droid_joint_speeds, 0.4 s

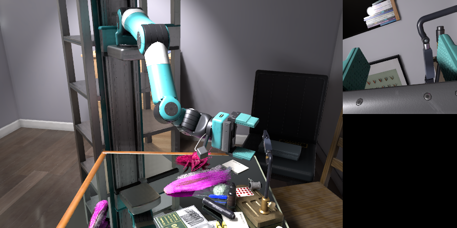R joints 15 91 62 -57 -43 49, 907 -96 222, 92 39 -5, -10 10 -99, 94. Torso joints 857. Camera 1363 -652 547, -78 52 -34, 55 83 -1

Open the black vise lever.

[-0.11, 0.01, -0.08, 0.27, -0.19, 0.06, 0.00, 0.000]
